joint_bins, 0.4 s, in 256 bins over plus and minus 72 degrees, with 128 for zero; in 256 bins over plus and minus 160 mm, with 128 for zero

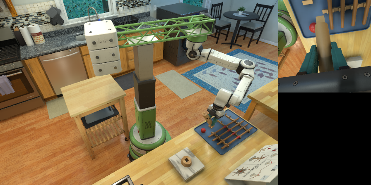R joints 43 84 99 101 -86 -72 19, 249 -456 148, -19 -5 -98, 29 -96 0, 31. Torso joints 555. Base. Camera -385 -1072 1053, 18 76 -63, 96 -26 -5

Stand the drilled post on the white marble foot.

130 115 121 123 129 145 133 1 130 128 128 128
